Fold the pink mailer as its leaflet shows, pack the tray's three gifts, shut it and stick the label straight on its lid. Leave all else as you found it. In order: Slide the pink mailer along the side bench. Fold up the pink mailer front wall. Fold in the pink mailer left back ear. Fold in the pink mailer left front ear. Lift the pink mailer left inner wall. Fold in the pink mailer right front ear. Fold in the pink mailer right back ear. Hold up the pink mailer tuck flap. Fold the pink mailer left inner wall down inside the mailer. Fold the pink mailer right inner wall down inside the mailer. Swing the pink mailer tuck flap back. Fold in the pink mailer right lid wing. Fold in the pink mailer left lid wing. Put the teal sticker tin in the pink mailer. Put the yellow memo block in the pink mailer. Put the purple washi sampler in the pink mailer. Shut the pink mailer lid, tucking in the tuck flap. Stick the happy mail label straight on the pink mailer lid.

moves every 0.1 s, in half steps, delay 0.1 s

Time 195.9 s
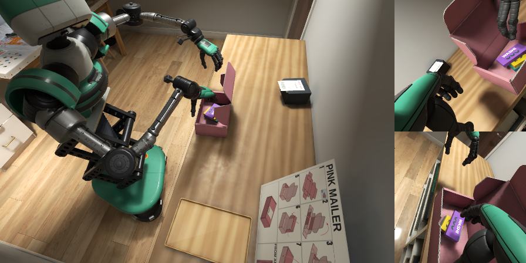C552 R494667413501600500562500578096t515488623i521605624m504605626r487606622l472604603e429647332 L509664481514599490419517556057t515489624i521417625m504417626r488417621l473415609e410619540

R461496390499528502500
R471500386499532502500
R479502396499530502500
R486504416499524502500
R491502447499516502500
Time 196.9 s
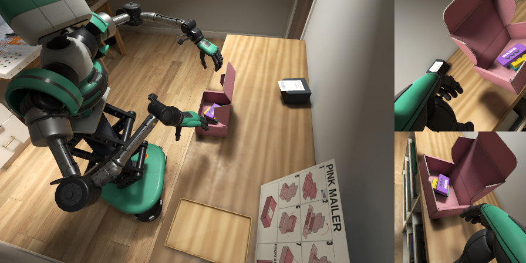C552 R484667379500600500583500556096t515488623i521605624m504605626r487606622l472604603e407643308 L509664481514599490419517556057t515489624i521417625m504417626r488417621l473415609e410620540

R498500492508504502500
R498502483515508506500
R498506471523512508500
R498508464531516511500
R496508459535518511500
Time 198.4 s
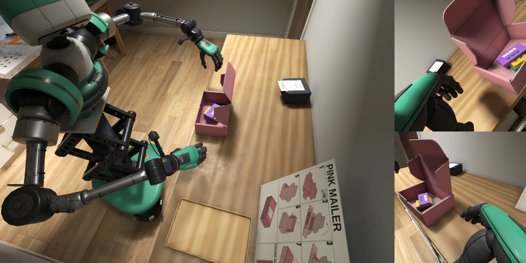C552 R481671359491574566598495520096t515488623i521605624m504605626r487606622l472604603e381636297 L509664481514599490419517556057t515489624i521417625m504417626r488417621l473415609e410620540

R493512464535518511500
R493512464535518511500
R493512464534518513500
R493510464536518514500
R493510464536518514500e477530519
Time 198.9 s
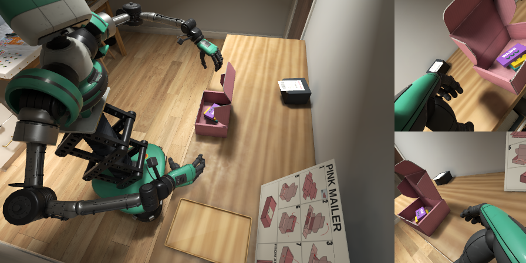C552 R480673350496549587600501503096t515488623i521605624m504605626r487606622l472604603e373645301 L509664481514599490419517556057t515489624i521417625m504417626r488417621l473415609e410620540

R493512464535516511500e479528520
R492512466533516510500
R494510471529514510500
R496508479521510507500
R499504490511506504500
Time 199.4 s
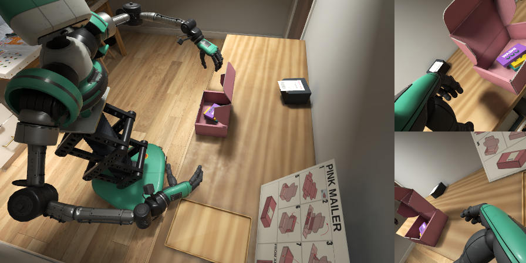C552 R478675341506522597599512491096t515488623i521605624m504605626r487606622l472604603e368652306 L509664480514599490419517556057t515489624i521417625m504417626r488417621l473415609e410619540

hold
hold
B501501500
B504506498
B512515496
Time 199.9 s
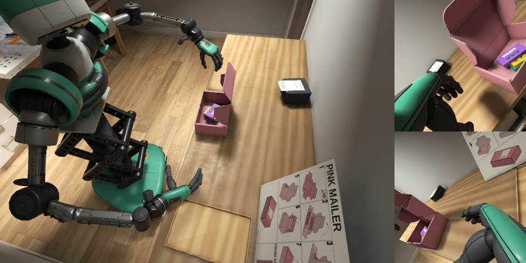C552 R478675340509517598598514489096t515488623i521605624m504605626r487606622l472604603e368653307 L509664481514599491419517556057t515489624i521417625m504417626r488417621l473415609e410619540

B521527492
B529538489
B535547487
B539552486
B541553485
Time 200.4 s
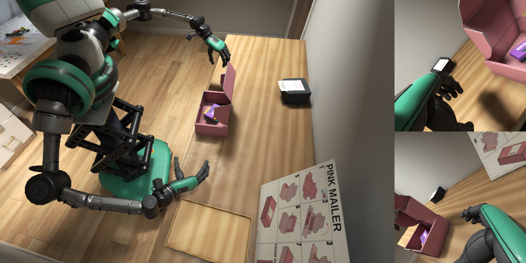C552 R488675353512517598598514486096t515488623i521605624m504605626r487606622l472604603e378653326 L524664492514599490421517559057t515489624i521417625m504417626r488417621l473415609e429619557

B540551485
B537547486
B532541488
B525532491
B516521494
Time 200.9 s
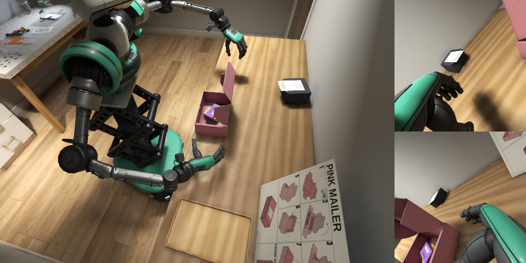C552 R503675370516518597597514481096t515488623i521605624m504605626r487606622l472604603e389653345 L545664507513599489424517562057t515489624i521417625m504417626r488417621l473415609e449619574

B507510497
hold
hold
hold
hold
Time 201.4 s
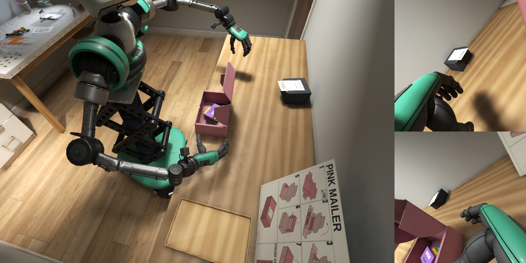C552 R506675373517517597597514480096t515488623i521605624m504605626r487606622l472604603e393653350 L549664510513599489425517563057t515489624i521417625m504417626r488417621l473415609e455619578

hold
R503500499t500497499i500504498m500504498r500504498l500504498 L502490489495496504500t500502500i500498500m500498500r500498500l500498500
R500500496t500491496i500510495m500510495r500509495l500507495 L501476470491492508500
R501500494t498489494i500512493m500512493r500512493l499511492 L503462451485488514500
R503500495 L505454438480484519500
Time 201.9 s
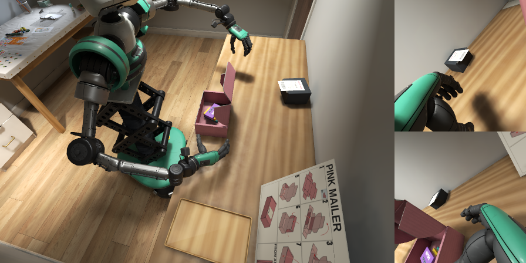C552 R506675374517517597597514480096t515485622i521608622m504609624r487609620l473606601e393653350 L549662508511599487423517561059t515490624i521416625m504416625r488415621l473413609e457619577

Rt500495497 L507448432478482522500
Rt501498499m500502499 L506446430477482524500
L504446429475482523500
L504446429476480521500
L504448429476480521500e535486467
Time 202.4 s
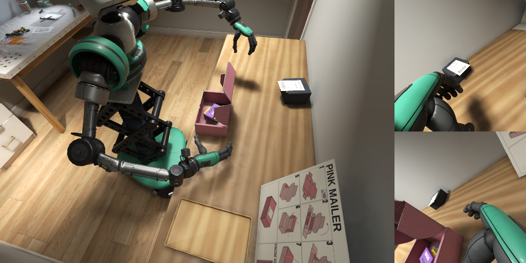C552 R507675373517517597597514480096t515476617i521617617m504618619r487618614l471615594e394653350 L550650491496595469412511546060t515490624i521415625m504415625r488415621l473413609e465619570

L506448430476480521500
L505448431475482523500
L505448431475482523500
L503448430476482521500
L504452433478482522500
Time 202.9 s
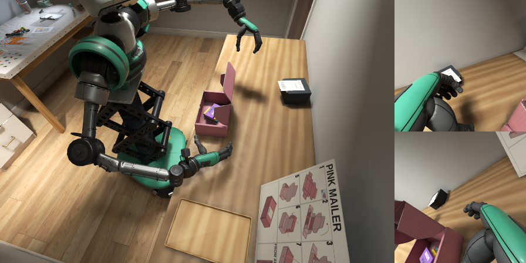C552 R507675373517517597597514480096t515476617i521617617m504618619r487618614l471615594e394653350 L550636473484584449405501530060t515490624i521415625m504415625r488415621l473413609e474616562

L502460444483484518500
L502472460486488513500
L500484479
hold
L499498502500500500500
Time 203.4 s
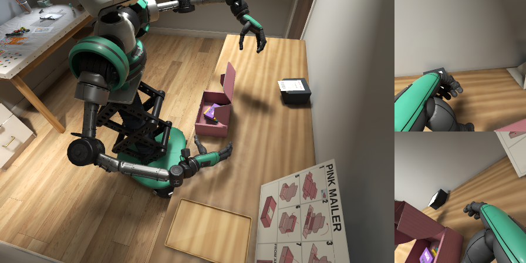C552 R507675373517517597597514480096t515476617i521617617m504618619r487618614l471615594e394653350 L551627460480574436402491520060t515490624i521415625m504415625r488415621l473413609e479614554

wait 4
R498500499
hold
hold
hold
R503502518 L495500481
R507508541 L488500456e510492483
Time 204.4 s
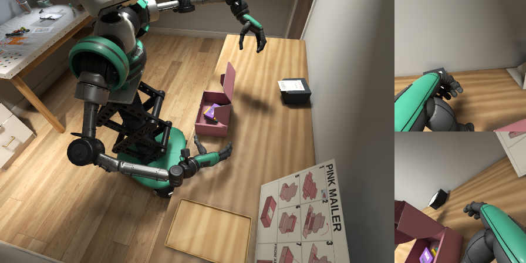C552 R507675373517517597597514480096t515476617i521617617m504618619r487618614l471615594e394653350 L551627460480574436402491520060t515490624i521415625m504415625r488415621l473413609e479614555

R512514567 L477502424497500501500e518492469
R515518582 L470504404e522494457
R516514585 L466506391497500501500e525496448
R514508577 L467502389496500500500
R511504566 L468504392
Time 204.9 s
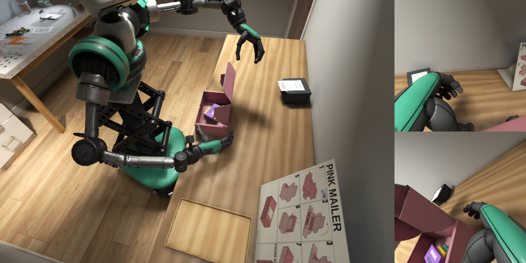C552 R510679390517517597597514480096t515476617i521617617m504618618r487618614l471615594e395656352 L544628439480573434402491520060t515490624i521415625m504415625r488415621l473413609e483613546

R508502558t500502501i500498502m500497502r500498502l501497502 L468502392
R504502541t500503501i499500500m500499500r500496503 L467504393498498499500
R501500522t500507503i500498501m500498501 L467504396496498500500e514492427
R499500509t500502501 L474502413
Rt500503501i500496502m500498501 L480500435
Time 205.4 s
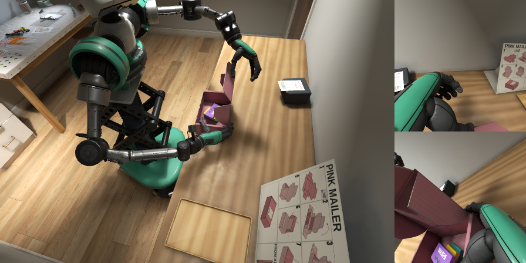C552 R512679401517517597597514480096t515480619i521616618m504616619r487615617l472612596e396658353 L536629412480571432402491520060t515490624i521415625m504415625r488415621l473413609e488612529

Rt500504501i500496502m500498501 L480506463
Rt500503501l500499501 L476510482
Rt500502501i500498501m500498501 L463514492
Rt500501501 L451516497503500499500
Rt500502501i500498501 L442520504505502499500
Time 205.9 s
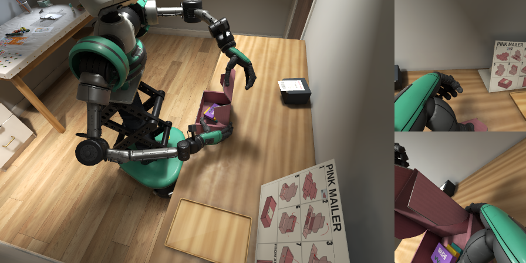C552 R512679401517517597597514480096t515484620i521611620m504613621r487614617l472612596e396658353 L529631405480571432402491519060t515490624i521415625m504415625r488415621l473413609e489612522

R498498499t500496498i500502499m500501500 L440520507506502497500e499498518
Ri500503499l499500501 L443526511507500495500e499498518
L446530510509500496500t500501500e499500513
L447534509510502494500e498504508
Rl499501500 L447534509511502493500e499502506
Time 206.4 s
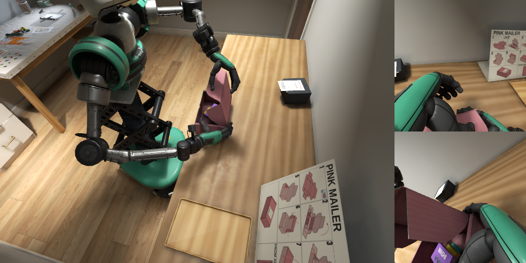C552 R511679401517517597597514480096t515481618i521614619m504614621r487614617l472612597e396658353 L516638407482575437402493519060t516490624i521415625m504415625r488415621l473413609e488613526

Rl499500500 L445532508513502489500
Rl500501499 L445534508513500485500t498501500
Rl501500500 L445534508511500476500
L447540509510500471500t497502500
L453544505510500467500
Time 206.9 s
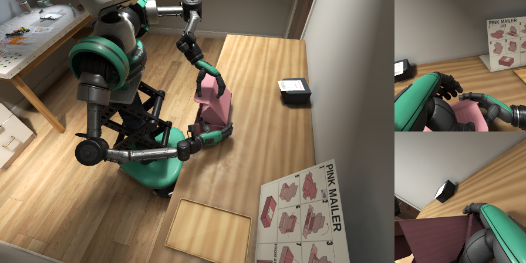C552 R511679401517517597597514480096t515480618i521614619m504614621r487614617l472612597e396658353 L501648410495584445402507519060t516491624i521415625m504415625r488415621l473413609e488614526

L463546504509498464500e501508478
L487548499512498468500t497501500
Rt502500501 L507550495515496474500
Rl499501499 L530550492518496492500t497501500
Rt505500501 L540544491521496507500
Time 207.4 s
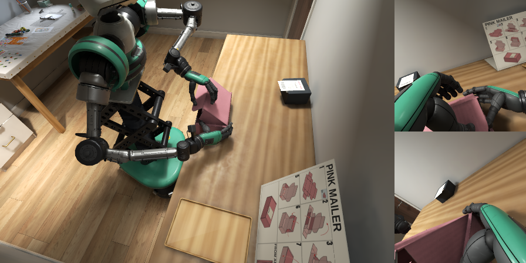C552 R511680401517517597597514480096t511480618i521614619m504614621r487615617l472612596e396658354 L499658410516587453406528519062t516492624i521415625m504415625r488415621l473413609e488616521

Rl499500500 L540532491518496517500t497499500
Rt506500500l500499501 L531522495513498517500e501492482
L518512497506498510500t497496500
hold
R499500502t501500500 Lt498495500
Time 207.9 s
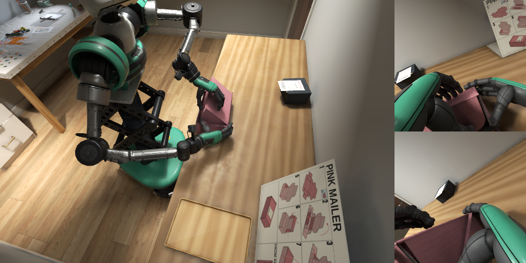C552 R512679401517517597597514480096t517480619i521614619m504614621r487615617l471613596e396658353 L505664409507593463403515520064t514494624i521415625m504415625r488415621l473413609e489616516

Rr501499500l501500500 L504500500500500500500t499494500
Rt499500500
Rt498500500r501498500 Lt499494500
Lt499494500
Rr500498501l500499500
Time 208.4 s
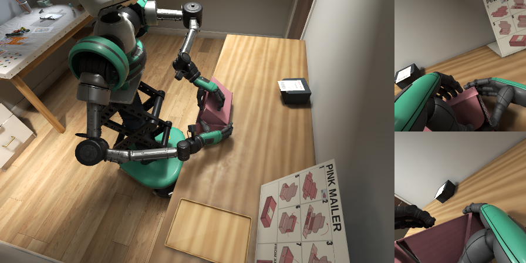C552 R511679401517517597597514480096t516480619i521614619m504614621r488615617l472613596e396658353 L505664409506593464403514520062t514492624i521415625m504415625r488415621l473413609e489616516

R501500498500496500500 Lt500494501
R501500494500490500500l500498501
R503500490500482500500l500497502
R504500484500474500500l500496503
R505500482500470500500 L503500499t500499500i500501500r500501500l500501500
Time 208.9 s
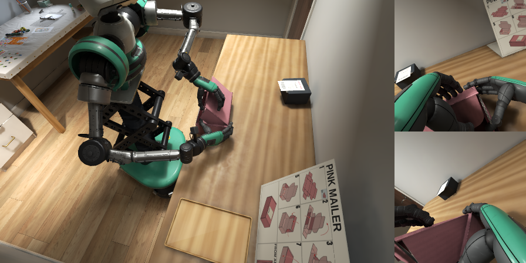C552 R511679400509517598598514489096t516480619i521614619m504614621r488614617l472611597e399658353 L505664409506593464403514520059t514490625i521415625m504415626r488415621l473413609e489616516

R505498482500470500500r500501500l500498501 Lt501497499i500503500m500502499r500506500l500506500
R503498486500476500500l500499501 Lt501493499i500505500m500503499
R502498489500484500500 Lr500501500
R501500494500492500500l500501500 L499504502502500497500t500494500i500504500m500503500r500501500l499503500
Rl500502499 L496510502507500492500t500497500i500501500
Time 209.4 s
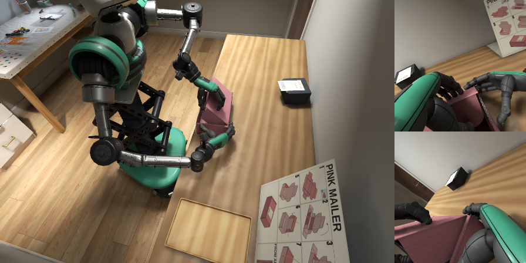C552 R511679397489517598599514509096t515480619i521614619m504614621r488615617l472609599e409659353 L505664409507593464403515520056t515489624i521420625m504417625r488416621l473419609e489616516

R500498500l500503498 L491518504509498484500t500499500m500502500r500501500l500502500
L486526504512496479500t499500500i500499500
L484532504512494475500
L482532503512494475500i500499500m500501500
L484528504510496478500t499498500
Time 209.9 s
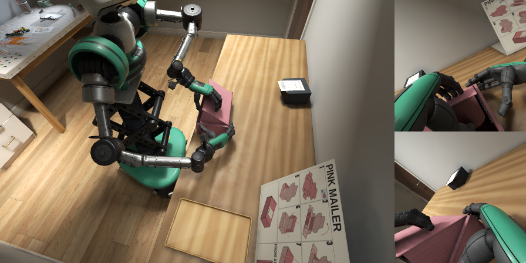C552 R511679396488517598599514509096t515480619i521614619m504614621r488615617l472612597e410659353 L503669410523593472406529519059t516492625i521419625m504416625r488416621l473421609e488616511

L487522502506498485500
L492516502t499498500r499500500
L496508502501498498500
Lt499495500e500496496
Re501494494 Lt499491500i499503500m499504500r501500500
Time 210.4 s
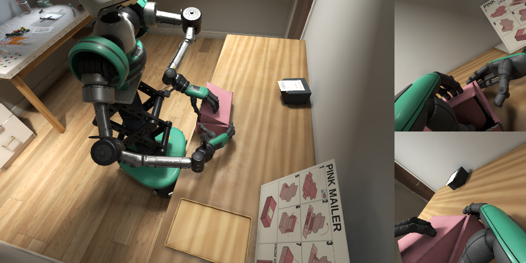C552 R511679396488517598599514509096t515480619i521614619m504614621r488615617l472612597e410659353 L501672410532591475409537518063t515494624i522417625m505414625r487415621l473421609e488617506

Lt499490500
Lm499505500
Lt499492500m500505500
Lt499495500i500503500
Lt499497500i500502500r499501500
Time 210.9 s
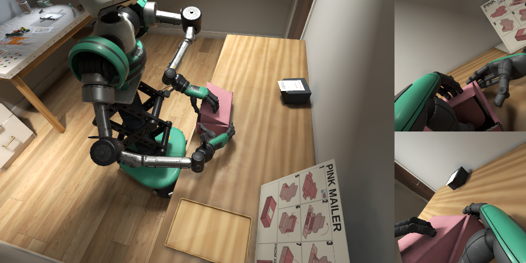C552 R511679396488517598599514510096t515480619i521614619m504614621r488615617l472612597e410658353 L501672410532591475409537519060t515491625i521417625m504414625r488415621l473421609e488617506

R502502501 Lm500504500
Lt500498500
hold
hold
Lt499495499
Lt499493499
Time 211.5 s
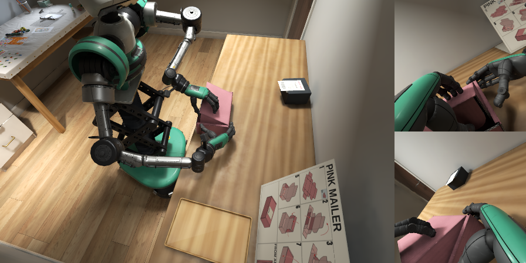C552 R512679396488517598599514509096t515480619i521614619m504614621r488615617l472612597e410658353 L501672410532591475409537519062t515492625i521418625m504414626r487415621l473421609e488617506

L500504500502500504500t500497500i500501500m500502500
L500502500508498509500t500500501i500501500m500501500
L501500498516496516500i500501500m500501500
L500498496524492523500t500500501i500499500m500499500r500499500l500499500
L499496495527492525500t500498500e493510473
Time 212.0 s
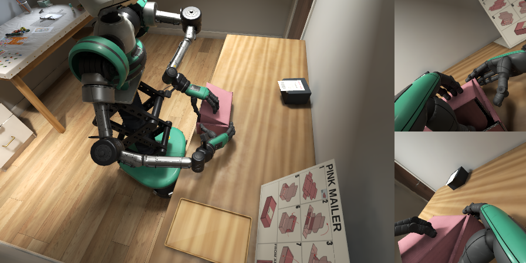C552 R512679397488517598599514509096t515480619i521614619m504614621r488615617l472612597e410658353 L501672410526595482407530519066t515496625i521417625m505413625r487415621l473421609e487616505

L498496496523492525500t500499500i500498500m500499500r500497500l500498500e491528476
L496500500516496521500t500506500i500489500m500493500r500491500l500489499e492534486
L493504500508498514500t500506500i500488500m499493500l500485498
L492504502504500509500t500505500i499489500m499493500e497520498
L493502500503500506500t500503499i499491499m499494499r500496500l500493498
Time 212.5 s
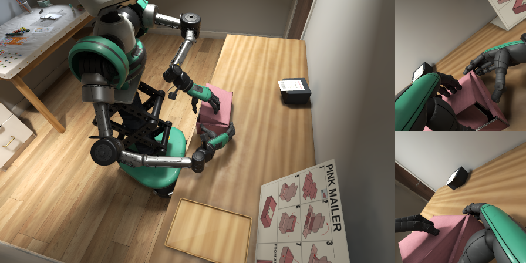C552 R512679397488517598599514509096t515480619i521614619m504614621r488615617l472612597e410658353 L499671410511599497402512518081t515501625i521404625m504404625r487406621l473406607e486621500

L495502501503500506500t500505500i500496500m499493500r500494500l500495498
L495502501501500505500i500499501
L492504502500500504500t500505500i500499501m500493500r500494500l499495498
L489506503500500504500
L489510503t500504499i500498500m500494500r500495500l499496498
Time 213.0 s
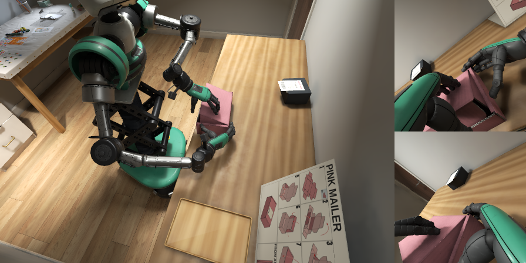C552 R512679396488517598599514509096t515480619i521614619m504614621r488615617l472612597e410658353 L498671410508600498402508519095t515506625i521397625m503395625r487399622l472401605e486622500

L490514501m500497500
L490518501t501505499i500499500m500496500r501496500l500496498
L489520503e496520500
L489524503m501499500e495528501
L492526502e493532500
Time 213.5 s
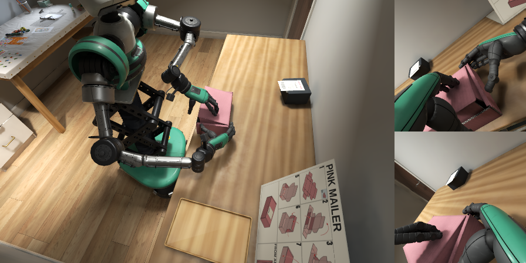C552 R512679396488517598599514509096t515480619i521614619m504614621r488615617l472612597e410658353 L495674411508600498402508518096t515512623i521392623m504389624r488393622l472396603e485625500

L497522501m501503501e495526501
Li501502501m501505501
Lm501506502
Li500501500m501506501
Lm500507502
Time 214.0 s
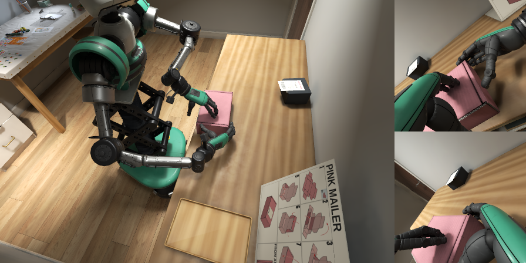C552 R512679396488517598599514509096t515480619i521614619m504614621r488615617l472612597e410658353 L495677411507600498402508518096t516512623i522394624m504389624r488393622l472396602e484629500

R499500497t500501501i500498501m500499501r500499501l500498501 L497500501m500508502
R500498488500508500500t500504502 L497492501
R499494478500516500500t500501501i500499501l500499501 L497478501i500496499m500507501
R498492464500528500500 L500460504500500500500m500505500
R497490452500536500500 L504448514499500497500t500498501i500501500r500503500l500502501
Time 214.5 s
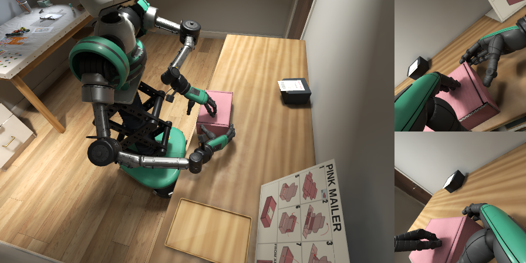C552 R512679394495517598599514502096t515482620i521613620m504613622r488614618l472611598e408658352 L495675411507600499402507518096t516512623i521397625m504397626r488393622l472396602e484629500

R498490448500540500500 L511454541500502493500t499493501i500508500m500505499r500508500l500506503
R498488448500540500500t500504502i500496502m500497502r500495502l500493505 L520466569497504489500t499489501i500511500m500510499r500512500l500508504e516480573
R498488451498538499500t500506503i500494503m500495503r500493503l500491506 L529476595496506484500t500487501i500508499m500511500r500512500l500505503e515480603
R500488456494530499500t500506503i500494503m500494503 L531482607497506482500t500489500i500509499m500512500r500512500l500502501e506482619
R502486469486512497500t500506503i500495503m500494502r500495502 L530484609497506482500t500494499i500512500m500512500r500512500l500503501e496484624
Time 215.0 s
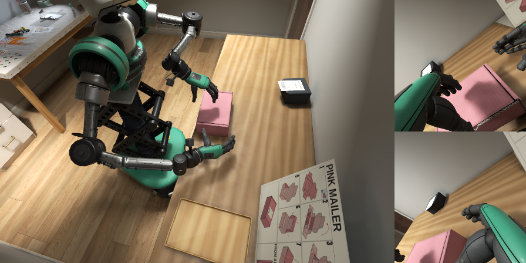C552 R513676380528518594594513470096t515485622i521609623m504610624r488609620l472604603e394655351 L500666425516599496404517521077t515500626i521408625m504408625r488407622l472403606e487624514

R505482480478494494500t500506502i500496502m500494501r500496501l500496502 L531482607497506482500t500496498i500513500m500512500r499512500l500507503e485482627
R506482490472482493500i500496501m500495500r500495500 L534486605497506482500t500492500i500513500m500512500r499512500l500511502e474484626
R507482492470476492500t500505501i500495501m500495500r499495500 L540488599497504482500t500488500i500505500m500507500r500511500l500513501e465486618
R507480495468474491500t500506500i500494500m500495500r499495500l500502499 L559492573497500482500t500488500i500505500m500505500r500505500l500511500e467488585
R506480494467474493500t500505500i500494500m500495500r500495500 L580496546498496480500t500489500i500503500m500503500r500504500l500508499e478494550
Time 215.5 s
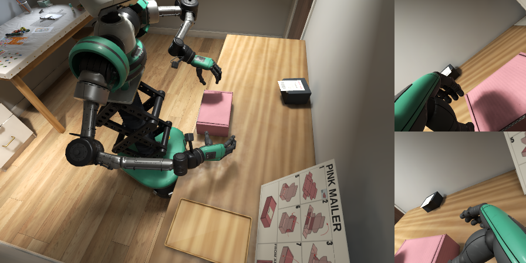C552 R514673376521536591597502476093t516493624i521601625m504601625r488601622l472599605e395649347 L509662451532594491409533525048t515488624i521424625m504425625r487425622l473419610e483620544

R506480494467476493500t499505500i500495500m500495500r500495500 L599500520498492480500t500494500i500506500m500503500e493500512
R506484494467476493500t499505500i500494500m500495500r500495500 L608504509498488480500t500501500i500501500l500501500e503504495
R507480495468474491500t500506500i500494500m500495500r500495500l500498501 L612504502498488480500t500500499m499500500l500501500e508508482
R505480496467474493500t500505500i500495500m500495500r500495500 L612504502498488480500t501488498i500505499m500503499e509510475
R505480496467476493500t500505500i500494500m500495500r500495500 L610504501496490479500t500498500i501500500m499500500e511512472
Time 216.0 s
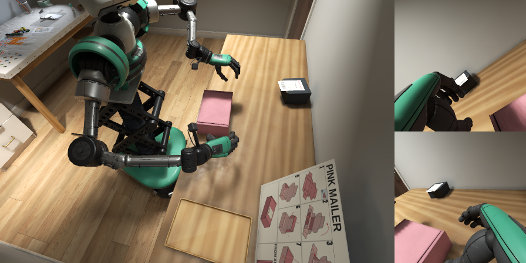C552 R515669374504562578600491501074t515502624i521591625m504593625r487593622l472600605e405641341 L538662455549587493415549516036t515479624i521428625m504428625r487427622l473425609e481620548

R505480496467476493500t500505500i500494500m500495500r500495500l500499501 L612502502496490479500t500495500i500503500m500501500e512510468
R504482498468474491500t500505500i500494500m500495500r500495500 L610504501496488479500t499504501i500497501m500499501e513514461
R504480500468474491500t500505500i500494500m500495500r500495500l500498501 L613502500496488479500e513514452
R502488508468476491500t500504500i500495500m500495500r500495500l500495502 L610506501496488479500i500498500m500499500e514518448
R503488515469476489500t500504500i500495500m500495500r500495500l500495502 L607504502496490479500e514516443
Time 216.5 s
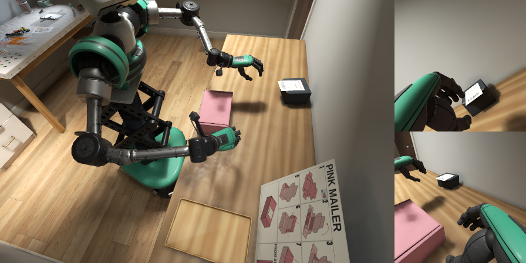C552 R515666373495580560597488523061t515508624i521583625m504586625r488586622l473597606e410636339 L564662456562578495422562507035t515478624i521428626m504428626r487427622l473425609e484623540

R502492524470476488500t500504500i500495500m500495500r500495500l500495502 L588502500497492482500t500501500
R501494526471476486500t500504500i500495500m500495500r500495500l500494501 L565500498498494487500
R500494528470476485500t500504500i500495500m500495500r500495500l499495501 L534498497500496493500
R500494528470476485500t500504500i500495500m500495500r500495500l499497500 L511498497
R499494530470476485500t500504500i500495500m500495500r500495500l499501499
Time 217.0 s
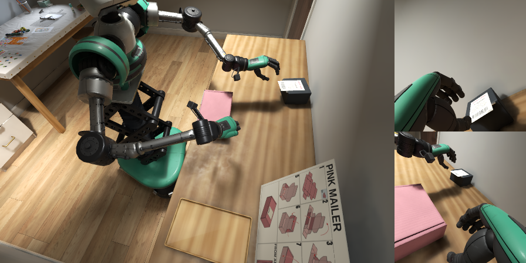C552 R516664378495593536588487546048t515514624i521575625m504578625r488578622l473584611e415635339 L581663456570571498429570502036t515479624i521428625m504427625r487427622l473425609e486626530

R499496530471476486500t500504500i500495500m500495500r500495500l499503498
R499496530471476486500t500504500i500495500m500495500r500495500l499503498
R500498528471476486500t500504500i500495500m500495500r500495500l499506498
R500498523476480486500t500504500i500495500m500495500r500495500l499508498
R500498516483484490500t500504500i500495500m500495500r500495500
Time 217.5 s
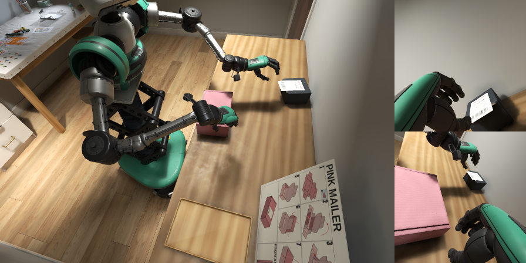C552 R516664384502599510575491566034t515520624i521567625m504571625r488571622l473583611e419635340 L581663456570571498429570502036t515479624i521428625m504427625r487427622l473425609e486626529

R499498509t500504500i500495500m500495500r500495500
Rt500504500i500495500m500495500r500495500
R499500502500500500500t500504500i500495500m500495500r500495500
R498500499t500504500i500495500m500495500r500495500
Rt500504500i500495500m500495500r500495500
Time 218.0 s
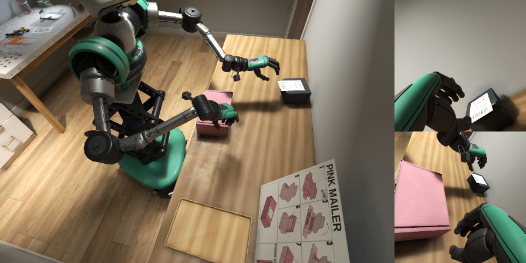C552 R516664386505600505571493570021t515525624i521560625m504563625r488563622l472590609e421635340 L581663456570571498429570502036t515479624i521428625m504427625r487427622l473425609e486626529

Rt500504500i500495500m500495500r500495500
Rt500504500i500495500m499495500r500495500
Rt500504500i500495500m499495500r500495500
Rt500504500i500496500m500495500r500495500
Rt500504500m500495500r500495500
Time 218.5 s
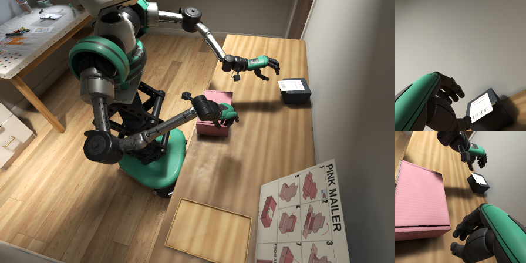C552 R516664386505600505571493570008t515531624i521553626m504555625r488556622l472590609e420635340 L581663456570571498429570502036t515479624i521428625m504427625r487427622l473425609e486626529

Rt500504500m500496500r500496500
Rt500504500 L500508500500500496500
Rt500505500 L503524499499500490500
Rt500505500 L504548500498500483500
Rt500505500 L509568501499498474500e491548463
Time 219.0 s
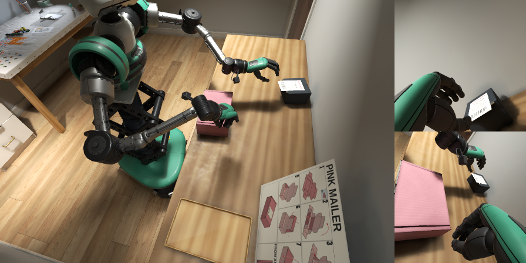C552 R516664386505600505571493570000t515537625i521551626m504551626r488551622l472590609e420635340 L581665456573568498432573502036t515479624i521428625m504427625r487427622l473425609e486627528

Rt500505500 L514570499500498472500t500498500r500502500l499502500e489548450
Rt500504499i500497499m500499500 L525554496500500479500t501493499i500503500m500502500e489538443
R500498500t500508497i500495498m500498499 L538528499500500488500t500498500i500501500m500501500e491524444
Rt500506497 L547514499t500494499i500503500m500502500e493512443
Rt500503499i500497499 L544508500t500502500i500501500
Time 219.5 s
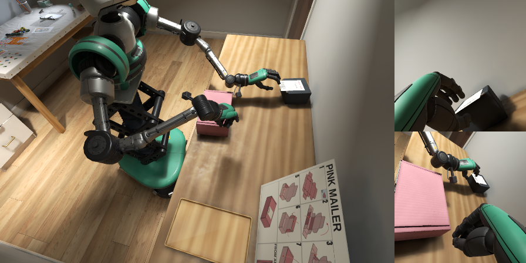C552 R516664386505600505571493570000t515541624i521551626m504550625r488551622l472590609e420635340 L588678456584555498445584501031t515475624i521429625m504429625r487429622l472427609e483637517

L535502499
L522500501t500503501
L511498502
hold
hold
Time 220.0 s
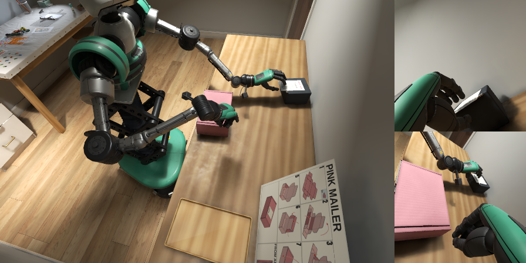C552 R516664386505600505571493570000t515541624i521551626m504549625r488551622l472590609e420635340 L595679456584555498445584501031t515476625i521430625m504430625r487429622l472427609e482638508

Lt500494500i500504500m500505500r500505500l500506500
hold
Lt500494500i500505500m500505500r500505500l500506500
Lt500495500i500505500m500505500r500505500l500505500
Lt500495500i500505500m500505500r500505500l500505500
Lt500495500i500505500m500505500r500505500l500505500
